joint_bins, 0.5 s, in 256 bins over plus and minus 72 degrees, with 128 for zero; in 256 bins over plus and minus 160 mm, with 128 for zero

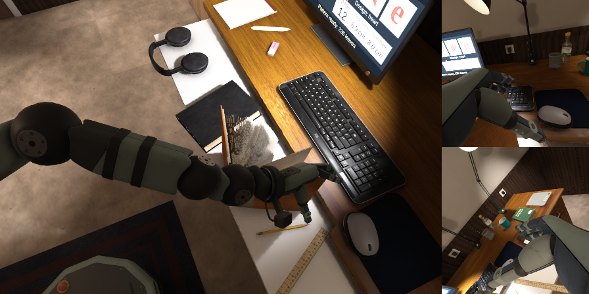R joints 154 46 60 133 73 28 97, 524 -208 453, 85 50 -17, 43 -84 -32, 81, tips 13 -10 103, 18 89 104, 3 90 105, -11 90 102. L joints 108 -3 46 53 25 12 18, 755 -27 251, 44 -54 -72, -87 -44 -20, 81, tips 13 10 103, 18 -89 104, 3 -90 105, -11 -91 102. Torso joints 674. Camera 512 -122 814, 16 44 -88, 92 -39 -2

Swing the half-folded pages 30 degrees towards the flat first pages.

128 128 128 128 128 128 128 255 128 128 128 128 128 128 128 128 128 128 128 128 132 129 128 131 127 126 127 255 128 128 128 128 128 128 128 128 128 128 128 128 128
